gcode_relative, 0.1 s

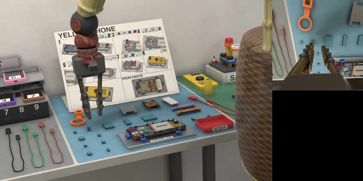R 602 318 870, 0 0 -100, -20 -98 0, 24. Base. Camera -623 825 1386, 83 -45 -33, -50 -87 -7

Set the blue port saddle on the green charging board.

G91 G1 X2.7 Y4.3 Z-5.4 A-0.2 B0.1 C0.0 S23.9
